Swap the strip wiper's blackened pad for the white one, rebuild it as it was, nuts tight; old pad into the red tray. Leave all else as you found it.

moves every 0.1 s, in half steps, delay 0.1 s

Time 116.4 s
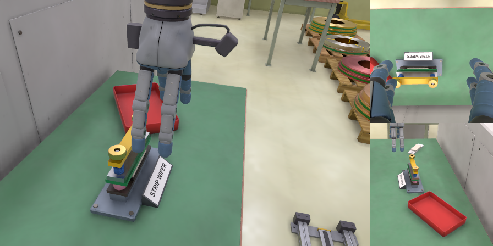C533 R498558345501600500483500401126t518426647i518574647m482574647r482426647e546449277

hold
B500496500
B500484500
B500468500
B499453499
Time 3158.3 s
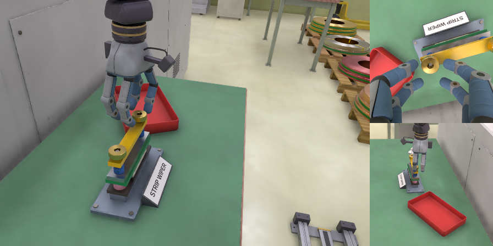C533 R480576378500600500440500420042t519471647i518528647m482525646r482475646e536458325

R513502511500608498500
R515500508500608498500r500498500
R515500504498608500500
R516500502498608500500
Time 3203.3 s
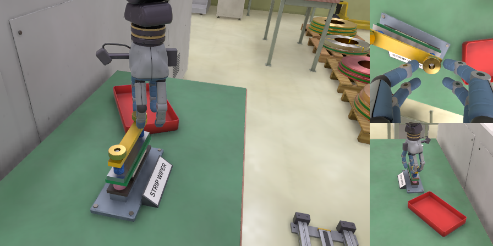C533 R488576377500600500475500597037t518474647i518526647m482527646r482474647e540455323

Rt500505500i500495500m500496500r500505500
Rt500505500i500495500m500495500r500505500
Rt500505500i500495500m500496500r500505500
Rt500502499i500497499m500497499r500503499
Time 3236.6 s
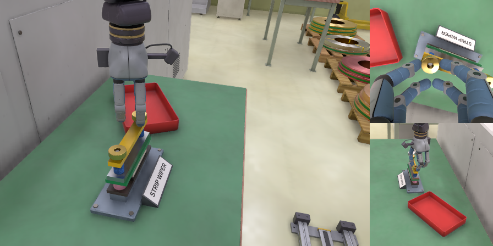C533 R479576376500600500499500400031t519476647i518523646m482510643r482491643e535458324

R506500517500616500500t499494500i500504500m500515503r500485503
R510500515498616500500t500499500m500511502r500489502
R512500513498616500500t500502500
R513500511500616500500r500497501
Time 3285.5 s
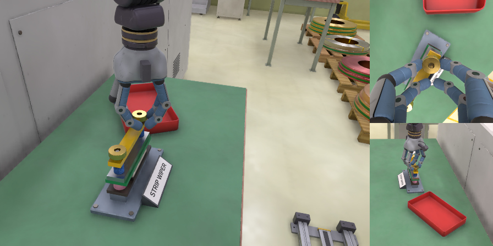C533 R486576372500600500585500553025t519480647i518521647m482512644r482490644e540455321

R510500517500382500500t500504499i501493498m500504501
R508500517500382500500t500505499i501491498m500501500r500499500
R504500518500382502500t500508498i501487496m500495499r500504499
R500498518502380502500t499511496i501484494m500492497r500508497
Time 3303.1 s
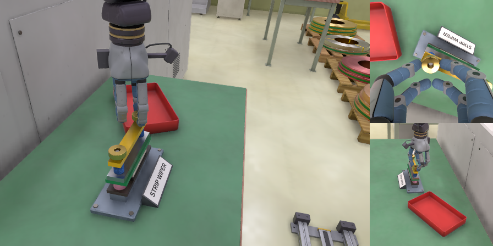C533 R479576375500600500510500400029t519477647i518522647m482509643r482491643e535458324

R504500516500614500500t500494500i500506500m500516503r500484503
R508502517500614498500t500498500m500513503r500486503
R512500515498614498500t500501500m500508502
R513500511498614500500m500504501r500496501
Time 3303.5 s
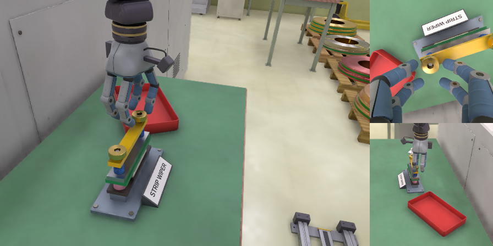C533 R480576378500600500444500417041t519471647i518528647m482523646r482477646e535458325

R515500508500614500500r500498500
R515500506500614500500
R516500502500614500500m500501500r500499500
R518500498500614500500
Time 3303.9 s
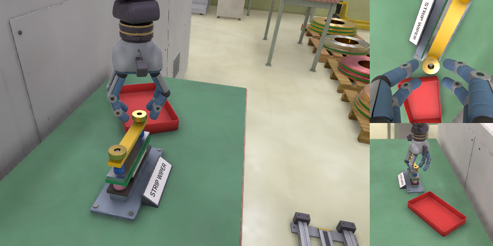C533 R483576380500600500400500493040t519472647i518528647m482527647r482473646e537458326

R518502496498614500500
R515500492498614500500
R513500488498614500500
R511500487500614500500
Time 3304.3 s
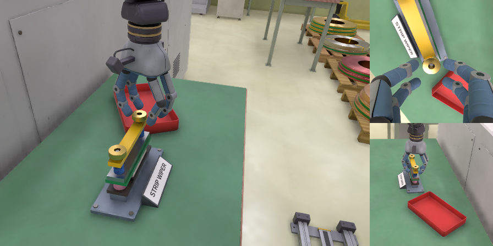C533 R486576379500600500425500566040t519472647i518528647m482528647r482472647e539456324

R507500489500590500500
R503500494500548498500
hold
R500500500
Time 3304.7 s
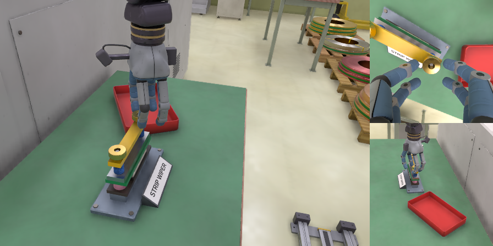C533 R488576377500600500467500595040t519472647i518528647m482528647r482472647e540456323

hold
Rt500504500i500496500m500496500r500503500
Rt500505500i500494500m500495500r500505500
Rt500505500m500495500
Rt500505500i500494500m500495500r500505500
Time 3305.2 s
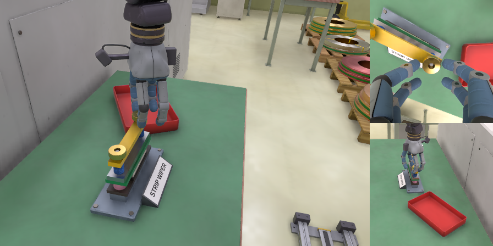C533 R488576377500600500467500594033t519476647i518524647m482524647r482475646e540456323

Rt500505500i500495500m500495500r500505500
Rt500504500i500499500m500495500r500505500
Rt500504498i500493497m500495498r500505498
Rt500508497i500486495m500490496r500510496
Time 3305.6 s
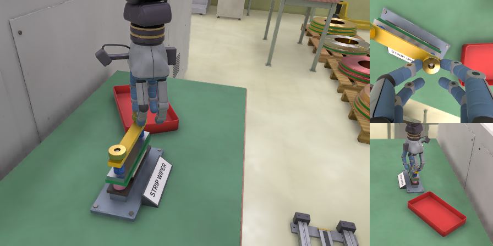C533 R488576377500600500467500594027t519479647i518522647m482519647r482481646e540456323

Rt500511495i500481493m500486494r500513494
Rm500489496r500511496
R500500500500494502500t500512496i500481494m500492498r500508498
R500498502500486502500m500497499
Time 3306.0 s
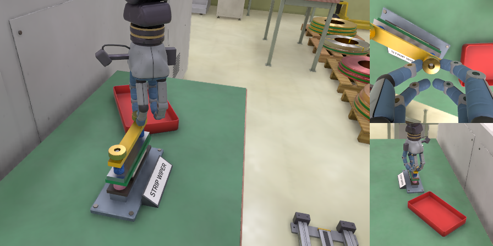C533 R487576377500600500467500594024t519480646i518521646m482507642r482492641e540456324

R498498504500470500500r500502499
R497500506500450500500m500498499r500502499
R493500509500424500500t499510497i500484494m500499500r500501500
R489498511500402500500i500485495m500501501r500499501
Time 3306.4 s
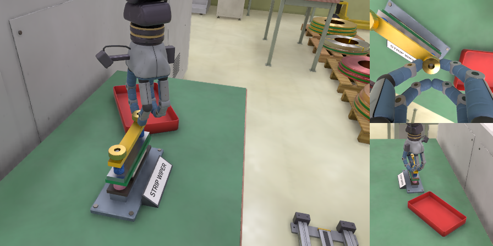C533 R487576378500600500444500583024t519480646i518520647m482507642r482493642e539456324

R487500510500388500500t499509497i500486495m500502501r500498501
R485500508502382500500t499508498i500488496m500502501r500497501
R485498508502382500500t499506498i500490497m500504501r500496501
R482500502502382500500i500491497m500504501r500496501
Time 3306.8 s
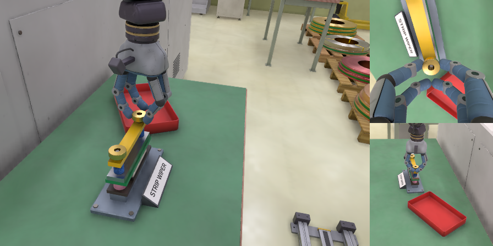C533 R484576380500600500402500520024t519480647i518520647m482508643r482491643e537458326

R482500500502382502500t499506498m500504501r500496501
R483500494500382502500t499507497m500501500r500499500
R485500490500382500500t499509497i500488496m500498499r500502499
R486500487502380500500t499513495i501484494m500493497r500507497
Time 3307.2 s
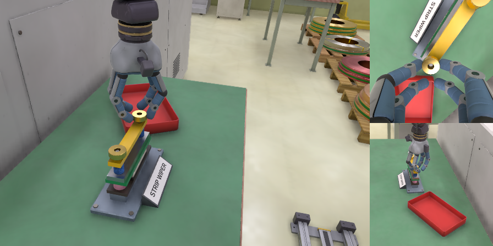C533 R481576379500600500419500442025t519479647i518520647m482512644r482488644e536458326

R490500483502380500500t500509497i501488496m500497499r500503499
R492498483502382502500t500510497i500486496m500497500r500503500
R494500483500382500500t500512496i501485495m500498500r500502500
R500500482500382500500t499511497i501487496m500499500r500501500
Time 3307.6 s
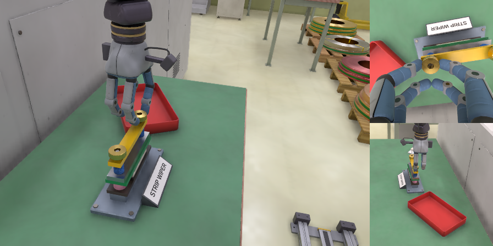C533 R479576376500600500488500401024t519479647i518519646m482508643r482492642e535458324

R498500484500394500500i501488496
R505498487500416500500t499510497i501488496m500501500r500499500
R503500492500444500500t499509497i501490497m500503501r500497501
Rt499506498i501493498m500506502r500494502
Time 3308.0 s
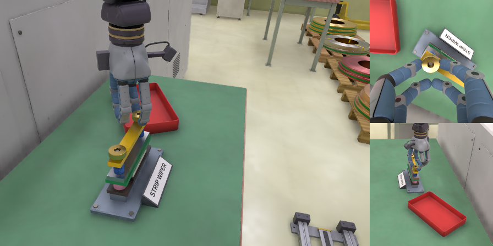C533 R479576374500600500548500412024t519479647i518520647m482507643r482492643e536457323

R500500498500492502500t499505498i501495498m500507502r500493502
Ri501494498
Rt500508497i501491497m500499500r500501500
Rt500512496i501487496m500493498r500507498
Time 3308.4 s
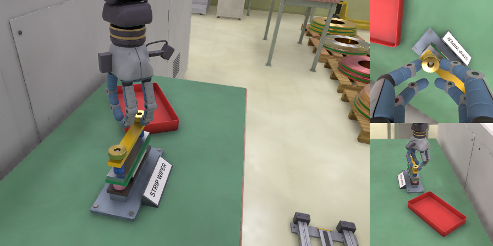C533 R479576373500600500558500419025t518479647i518520647m482514645r482486644e536457322

R500500502500504500500t500506498i500493498m500496499r500504499
R500500502500508500500t500499500i500501500m500502500r500498500
R500500502500520500500m500505501r500495501
R498500504500534498500t500499500i500501500m500505501r500495501
